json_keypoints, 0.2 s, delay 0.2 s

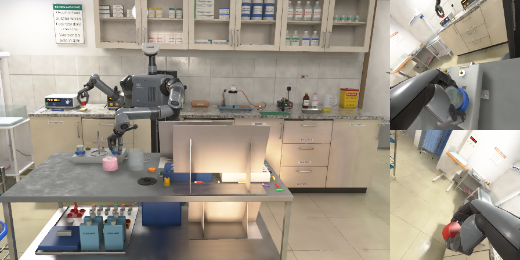R 87 -677 223, 0 0 -100, 45 -90 0, 32, tips 17 21 123, 26 70 125, 6 69 125, -14 43 57. L 604 119 65, 1 0 -100, 29 96 0, 49, tips 17 -15 124, 27 -81 125, 6 -80 125, -13 -42 57. Base. Camera 2040 1394 656, -86 -45 -24, -46 89 2
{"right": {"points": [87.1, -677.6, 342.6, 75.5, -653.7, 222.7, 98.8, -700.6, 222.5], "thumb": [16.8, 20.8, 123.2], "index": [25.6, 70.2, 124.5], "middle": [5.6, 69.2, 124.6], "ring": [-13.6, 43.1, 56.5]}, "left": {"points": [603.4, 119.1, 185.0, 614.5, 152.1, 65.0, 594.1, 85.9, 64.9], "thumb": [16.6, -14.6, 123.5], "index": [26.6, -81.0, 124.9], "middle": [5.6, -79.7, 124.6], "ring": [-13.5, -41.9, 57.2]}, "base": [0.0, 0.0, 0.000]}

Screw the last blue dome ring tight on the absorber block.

{"right": {"points": [86.9, -677.8, 342.7, 78.6, -660.4, 222.8, 95.4, -694.1, 222.7], "thumb": [17.4, 34.8, 120.2], "index": [25.6, 63.9, 123.0], "middle": [5.6, 61.4, 121.9], "ring": [-13.4, 42.5, 56.0]}, "left": {"points": [602.9, 119.7, 185.6, 626.2, 134.6, 65.7, 580.7, 104.6, 65.5], "thumb": [17.7, -29.9, 121.5], "index": [25.7, -72.2, 124.5], "middle": [5.6, -70.9, 123.3], "ring": [-13.2, -41.3, 57.5]}}
